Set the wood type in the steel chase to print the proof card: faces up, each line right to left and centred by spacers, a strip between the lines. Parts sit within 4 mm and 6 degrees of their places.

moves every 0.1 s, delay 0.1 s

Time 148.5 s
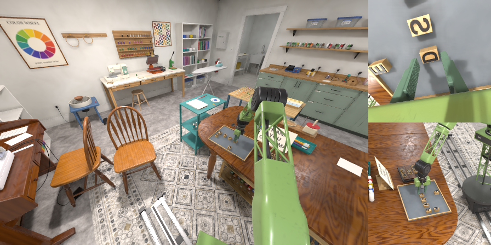C537 R628715464500600500573500569043e604569386

R500511500
R500512500
R500508500
R500504500
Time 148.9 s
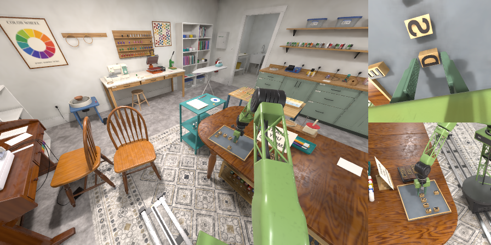C537 R628718464500600500573500569043e604572387

hold
hold
R500499500500501500479
R500500500
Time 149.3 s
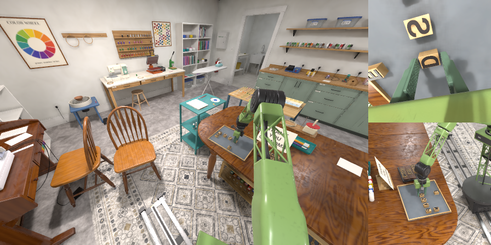C537 R628719464500600500573500569043e604572387

hold
hold
hold
hold
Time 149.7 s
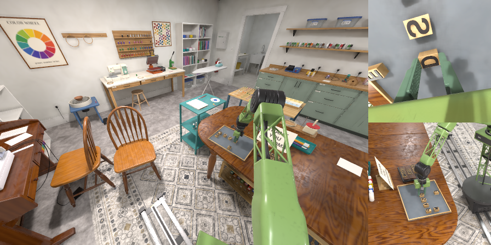C537 R628719464500600500573500568035e604572387

R500497500
R500491500
R502485497
R506480492500499500500
R513480483
